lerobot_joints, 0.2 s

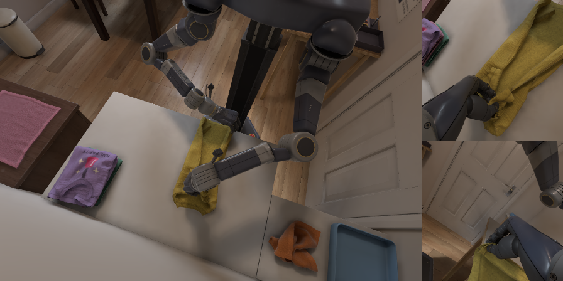R joints 78 44 -129 118 82 -42 -61, 227 27 821, -3 42 -91, -8 90 43, 0, tips 12 38 125, 21 50 125, 4 51 126, -12 47 122, -28 49 109. L joints 2 72 -77 49 76 -82 -51, 549 8 832, 5 46 -89, 9 88 46, 1, tips 17 -41 122, 22 -58 125, 4 -57 124, -13 -53 122, -27 -55 109. Torso joints 547. Base. Camera 696 38 1615, -41 -9 -91, -37 92 7
{"right_j1.pos": 77.7, "right_j2.pos": 43.5, "right_j3.pos": -129.5, "right_j4.pos": 117.7, "right_j5.pos": 82.3, "right_j6.pos": -42.2, "right_j7.pos": -60.6, "right_grip.pos": 0, "right_thumb_x.pos": 12.0, "right_thumb_y.pos": 38.4, "right_thumb_z.pos": 125.3, "right_index_x.pos": 20.6, "right_index_y.pos": 49.5, "right_index_z.pos": 125.4, "right_middle_x.pos": 4.3, "right_middle_y.pos": 51.4, "right_middle_z.pos": 126.0, "right_ring_x.pos": -12.5, "right_ring_y.pos": 47.3, "right_ring_z.pos": 122.1, "right_little_x.pos": -27.9, "right_little_y.pos": 49.2, "right_little_z.pos": 109.3, "left_j1.pos": 1.7, "left_j2.pos": 72.5, "left_j3.pos": -76.8, "left_j4.pos": 48.5, "left_j5.pos": 75.6, "left_j6.pos": -82.0, "left_j7.pos": -51.3, "left_grip.pos": 1, "left_thumb_x.pos": 17.2, "left_thumb_y.pos": -41.4, "left_thumb_z.pos": 122.4, "left_index_x.pos": 21.5, "left_index_y.pos": -57.5, "left_index_z.pos": 125.0, "left_middle_x.pos": 4.2, "left_middle_y.pos": -56.6, "left_middle_z.pos": 124.2, "left_ring_x.pos": -12.5, "left_ring_y.pos": -53.3, "left_ring_z.pos": 121.9, "left_little_x.pos": -27.1, "left_little_y.pos": -55.4, "left_little_z.pos": 109.5, "t1.pos": 547.5, "forward.pos": 0.0, "left.pos": 0.0, "turn_left.pos": 0.0}

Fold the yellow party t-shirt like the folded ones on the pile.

{"right_j1.pos": 76.4, "right_j2.pos": 42.3, "right_j3.pos": -130.0, "right_j4.pos": 117.0, "right_j5.pos": 80.1, "right_j6.pos": -41.7, "right_j7.pos": -58.8, "right_grip.pos": 0, "right_thumb_x.pos": 15.7, "right_thumb_y.pos": 55.1, "right_thumb_z.pos": 119.9, "right_index_x.pos": 20.3, "right_index_y.pos": 40.9, "right_index_z.pos": 121.5, "right_middle_x.pos": 4.3, "right_middle_y.pos": 46.1, "right_middle_z.pos": 123.1, "right_ring_x.pos": -12.4, "right_ring_y.pos": 48.1, "right_ring_z.pos": 122.0, "right_little_x.pos": -27.9, "right_little_y.pos": 49.1, "right_little_z.pos": 109.4, "left_j1.pos": 2.2, "left_j2.pos": 71.9, "left_j3.pos": -77.2, "left_j4.pos": 49.1, "left_j5.pos": 74.9, "left_j6.pos": -81.7, "left_j7.pos": -50.9, "left_grip.pos": 0, "left_thumb_x.pos": 16.0, "left_thumb_y.pos": -46.4, "left_thumb_z.pos": 120.6, "left_index_x.pos": 21.1, "left_index_y.pos": -53.1, "left_index_z.pos": 123.5, "left_middle_x.pos": 4.3, "left_middle_y.pos": -55.5, "left_middle_z.pos": 123.7, "left_ring_x.pos": -12.5, "left_ring_y.pos": -53.8, "left_ring_z.pos": 121.8, "left_little_x.pos": -27.0, "left_little_y.pos": -55.3, "left_little_z.pos": 109.5, "t1.pos": 547.5, "forward.pos": -0.1, "left.pos": 0.0, "turn_left.pos": 0.0}
